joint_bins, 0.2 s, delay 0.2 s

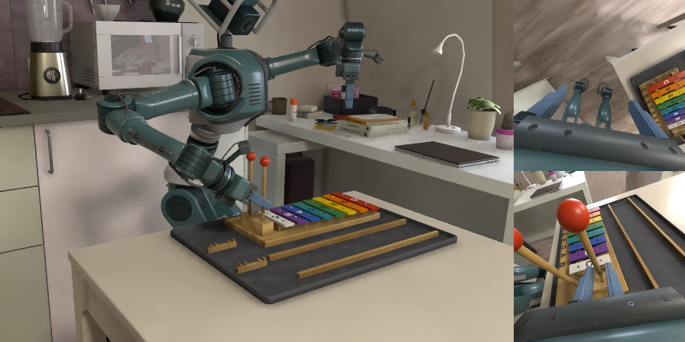R joints 101 134 -111 99 138 -70 -88, 223 -527 944, 63 54 -56, 63 -77 -3, 21. L joints 105 14 -80 90 -75 103 -100, 417 2 1113, 0 0 -100, 0 -100 0, 110. Torso joints 391. Base. Camera 369 -1697 1334, -13 96 -26, 99 14 2

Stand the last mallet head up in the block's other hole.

121 131 148 120 133 109 131 50 128 128 128 128 128 128 128 255 128 128 128 128
